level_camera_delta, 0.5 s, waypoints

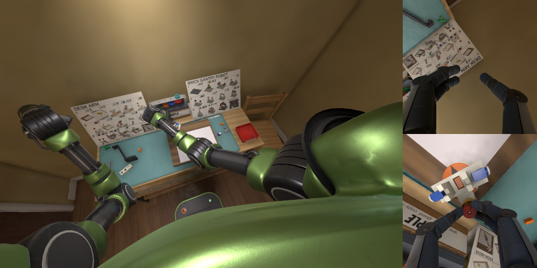R -225 775 496, 0 100 1, -48 1 -88, 14, tips 0 -19 144, 12 10 144, -12 14 146. L -616 468 352, -40 75 52, -83 -54 13, 36, tips 0 27 145, 12 -26 146, -12 -26 146. Base. Camera 890, 0 87 50, 100 0 0

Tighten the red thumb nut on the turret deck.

R499499502500496500505t500496500i500503500m500503500 L500500499500500500501t500499500i500500500m500500500
